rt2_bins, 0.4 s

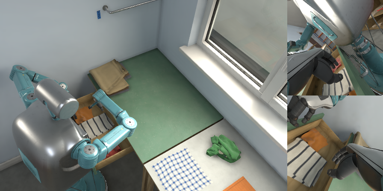R 436 107 854, 5 -23 -97, 33 92 -21, 29, tips 15 25 124, 21 69 125, 4 69 125. L 266 218 812, -8 -33 -94, 26 90 -34, 30, tips 15 -24 124, 21 -69 125, 4 -69 125. Base. Camera -113 -735 2218, 48 40 -78, 67 -74 3

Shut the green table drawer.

0 134 79 148 128 128 128 177 128 128 128 128 128 128 128 128 128 101 146 127 119 119 132 175 128 128 128 128 128 128 128 128 128 128 128 128
